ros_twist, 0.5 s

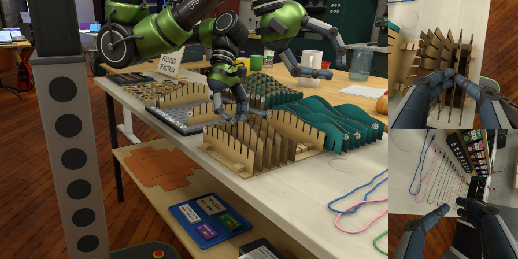R 336 -489 286, 57 -58 -59, 41 -42 81, 12, tips 0 -15 145, 12 14 147, -12 14 147. L 289 -247 113, 22 -31 -93, -97 -19 -16, 0, tips 0 10 145, 12 -6 146, -12 -7 146. Base. Camera -100 -905 381, 35 86 -36, 92 -38 -1

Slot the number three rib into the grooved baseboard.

right_twist: {linear: {x: 0.000, y: 0.000, z: 0.000}, angular: {x: 0.00, y: 0.00, z: 0.00}}
right_gripper: {position: 0.013}
right_thumb: {thumb_x: 0.000, thumb_y: 0.000, thumb_z: 0.000}
right_index: {index_x: 0.000, index_y: 0.000, index_z: 0.000}
right_middle: {middle_x: 0.000, middle_y: 0.000, middle_z: 0.000}
left_twist: {linear: {x: 0.000, y: 0.000, z: 0.045}, angular: {x: 0.00, y: 0.00, z: 0.00}}
left_gripper: {position: 0.000}
left_thumb: {thumb_x: 0.000, thumb_y: -0.021, thumb_z: -0.015}
left_index: {index_x: 0.000, index_y: 0.020, index_z: -0.014}
left_middle: {middle_x: 0.000, middle_y: 0.020, middle_z: -0.013}
cmd_vel: {linear: {x: 0.000, y: 0.000}, angular: {z: 0.000}}
